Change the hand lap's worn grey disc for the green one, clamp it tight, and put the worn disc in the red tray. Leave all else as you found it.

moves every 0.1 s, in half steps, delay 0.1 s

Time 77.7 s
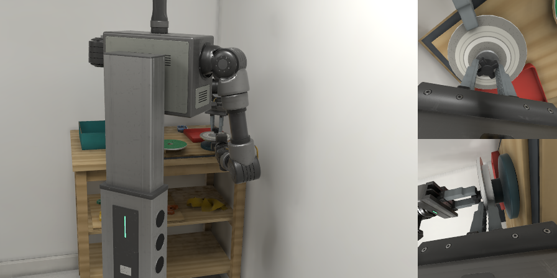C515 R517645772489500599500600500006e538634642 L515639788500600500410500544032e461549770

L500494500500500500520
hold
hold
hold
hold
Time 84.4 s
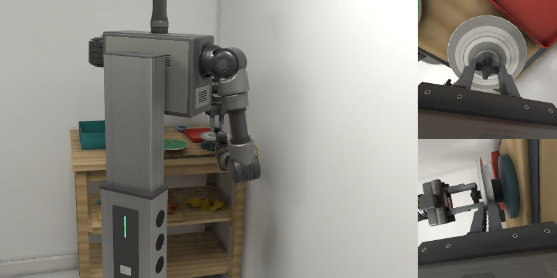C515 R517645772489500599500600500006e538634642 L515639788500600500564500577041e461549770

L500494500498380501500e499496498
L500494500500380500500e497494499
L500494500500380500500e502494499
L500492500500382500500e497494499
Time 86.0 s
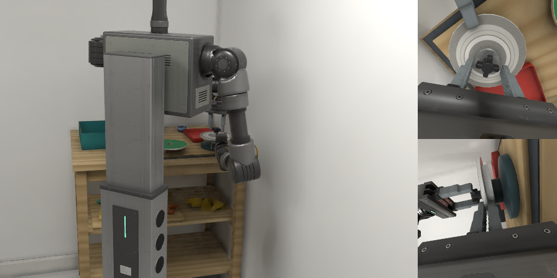C515 R517645772489500599500600500006e538634642 L515637789500600500410500544052e461549770

L499502498500544500500
L500500500500584500500
L500500500500612500500
L500500500500618500500
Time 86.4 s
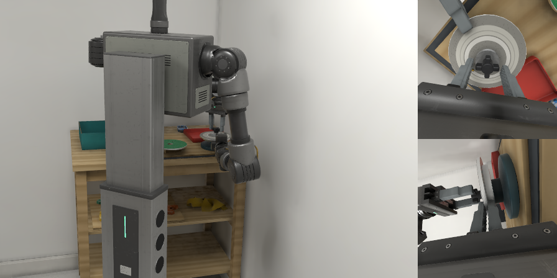C515 R517645772489500599500600500006e538634642 L515638789500600500431500572052e461547770

L499500498500618500500e506470498
L499500498500620500500
L497498499500620500500
L497500499500620500500e503490501
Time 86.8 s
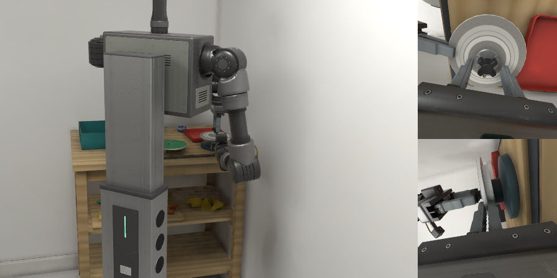C515 R517645772489500599500600500006e538634642 L515638788500600500502500600052e462542769

L498500501500620500500e500500500
L500500500500618500500e502502499
L500500500500618500500e502500499
L500500500500618500500e502502499
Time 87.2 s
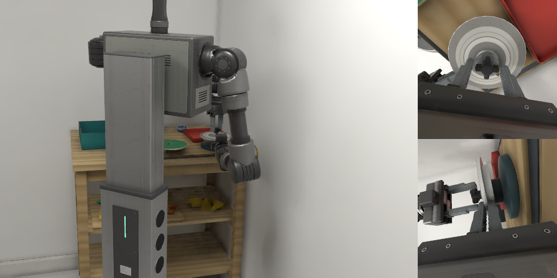C515 R517645772489500599500600500006e538634642 L515638789500600500572500569052e462541769

L500500500500620500500e499502498
Re500500500 L500500500499620498500e498502501
L500500500499620498500e496500501
L498498501500618500500e497502499
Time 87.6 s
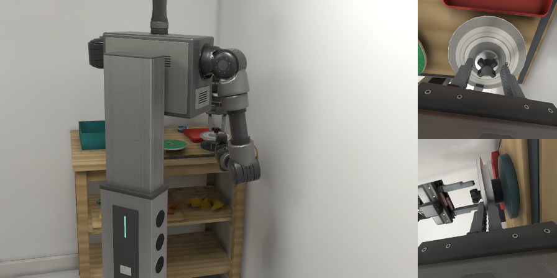C515 R517645772489500599500600500006e538634642 L515638789500600500600500498052e462541769

L499500498500620500500
L501500497500620500500e501500497
L500500500500620500500e499500498
L500500500500618500500e499506503
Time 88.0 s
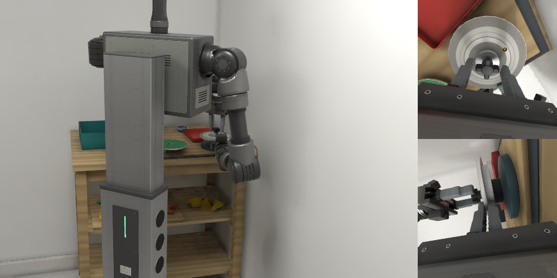C515 R517645772489500599500600500006e538635642 L515638788500600500569500428052e462542769

Re500492500 L498498501499618498500e497500503
L500500500499620498500e499498503
L500498500499620498500e499500503
L499504498500620500500
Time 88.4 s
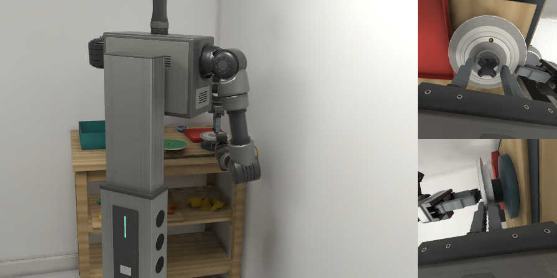C515 R517645772489500599500600500006e538634642 L515638789500600500498500400052e462542769

L500500500500618500500e499502498
L500500500500618500500e501500497
L500500500500620500500
L498498501500614500500
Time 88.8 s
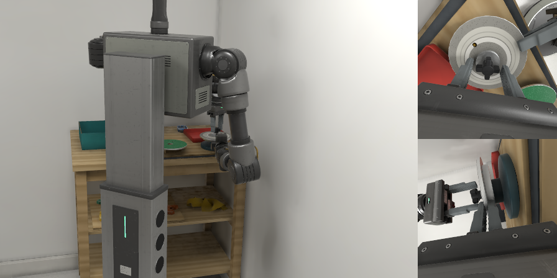C515 R517645772489500599500600500006e538634642 L515638789500600500428500431052e462541769

L499500498500576500500
L499498498
hold
L500500500500500500500
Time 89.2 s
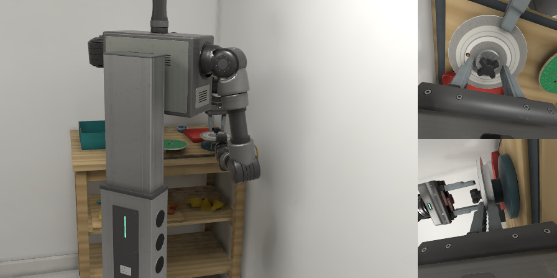C515 R517645772489500599500600500006e538634642 L515638788500600500405500468052e463538768

hold
hold
L500498500500500500460
L498498501500500500460
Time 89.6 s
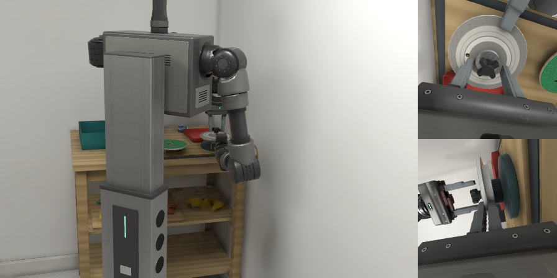C515 R517645772489500599500600500006e538634642 L515638789500600500405500468052e463539768

L498500501500500500460
L499500498500500500460
L500500500502500499490
L500500500500500500490
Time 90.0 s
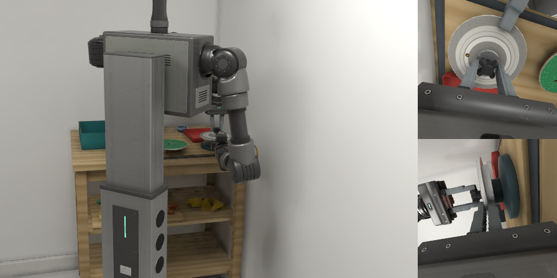C515 R517645772489500599500600500006e538634642 L515638788500600500405500468033e463538768

L500500500500474500490
L500500500500432500500
L500500500500396500500
L500498500500380500500
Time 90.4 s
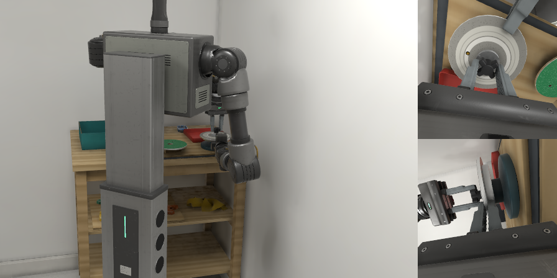C515 R517645772489500599500600500006e538634642 L515638788500600500417500444032e462541769

L500498500500376500500
L500498500500376500500
L500498500500376500500
L500498500500376500500
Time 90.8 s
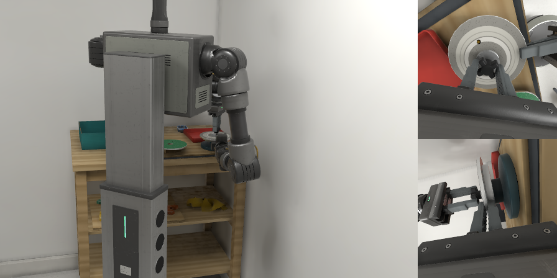C515 R517645772489500599500600500006e538634642 L515638788500600500483500401032e461546770

L500498500500376500500e501514502
L500498500500378500500
L500498500500378500500e501500502
L500498500500378500500e503496501
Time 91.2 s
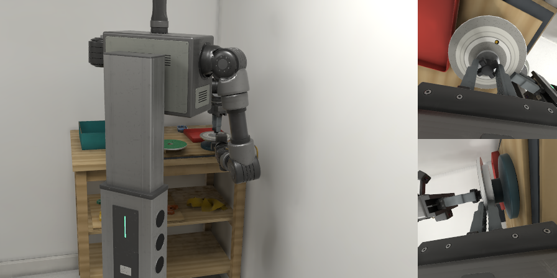C515 R517645772489500599500600500006e538634642 L515638788500600500560500420032e460549770

L500496500501376502500e505494496
L500496500501376502500e503500495
L500496500500376500500e501498502
L500496500500376500500e503496501
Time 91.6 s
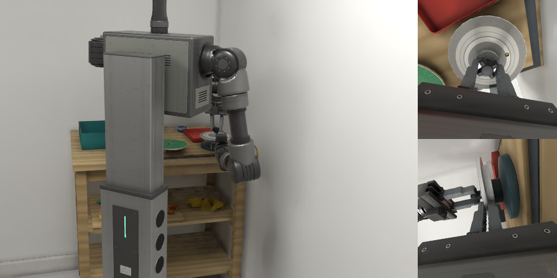C515 R517645772489500599500600500006e538634642 L515638788500600500599500488032e460548770

L500496500500376500500e503494501
L500496500498376501500e504496499
L500496500498376501500
L500496500498376501500e499500498
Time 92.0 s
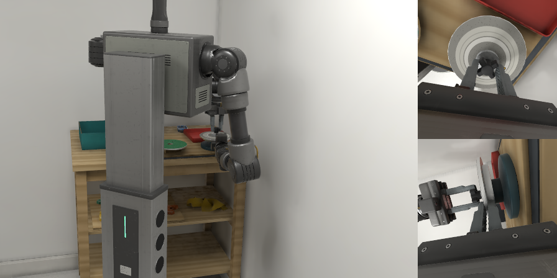C515 R517645772489500599500600500006e538634642 L515638788500600500577500564032e460548770

L500496500498378501500e502496499
L500496500498378501500e499490498
L500496500500400500500
L500498500500442500500
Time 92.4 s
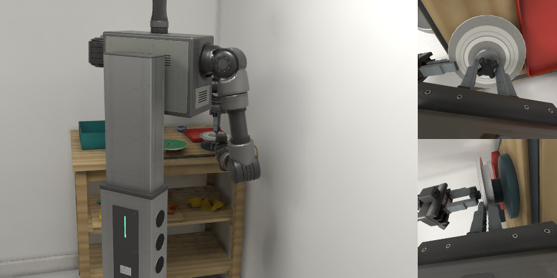C515 R517645772489500599500600500006e538634642 L515638789500600500508500600032e460548770

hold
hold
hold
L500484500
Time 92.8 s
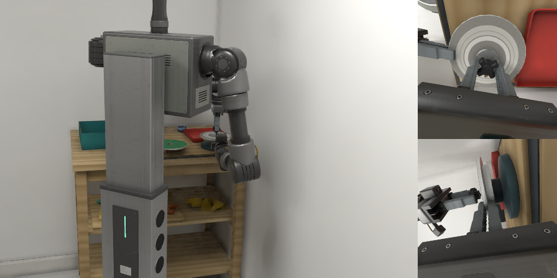C515 R517645772489500599500600500006e538634642 L515637789500600500492500600032e460548770

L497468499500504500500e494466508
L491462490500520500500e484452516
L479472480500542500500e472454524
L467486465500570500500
